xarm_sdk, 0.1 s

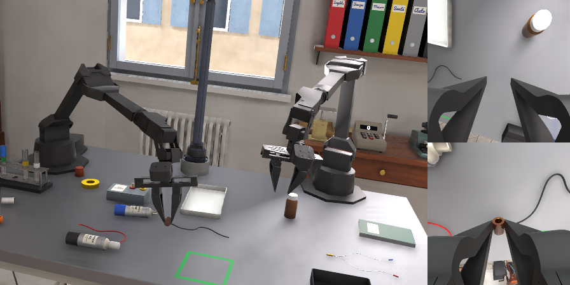R 470 -33 46, 28 13 -95, -2 99 13, 15. L 387 248 119, 2 -11 -99, -7 99 -11, 34. Camera 1418 67 527, -96 -1 -28, -3 100 9
right.set_servo_cartesian([470.0, -33.1, 46.1, 172.5, 16.3, 179.1])
right.set_gripper_position(196)
left.set_servo_cartesian([386.9, 247.6, 119.3, -173.8, 0.5, -175.9])
left.set_gripper_position(437)

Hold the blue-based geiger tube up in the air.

right.set_servo_cartesian([442.5, 1.8, 46.2, 172.3, 16.6, 180.5])
right.set_gripper_position(67)
left.set_servo_cartesian([387.1, 247.4, 119.3, -173.8, 0.5, -175.9])
left.set_gripper_position(438)
